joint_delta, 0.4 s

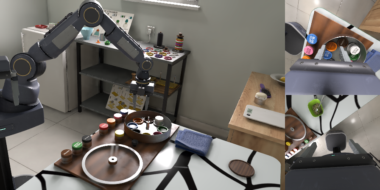R joints -27 39 21 73 -27 86 51, 443 44 328, 0 0 -100, 0 -100 0, 110. L joints 54 31 -21 83 5 49 -113, 231 662 94, 0 0 -100, 64 77 0, 47. Torso joints 494. Base. Camera 1133 45 655, -75 52 -42, 53 84 9

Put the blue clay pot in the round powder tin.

R500501500498500500500500 L540437503669502390440500
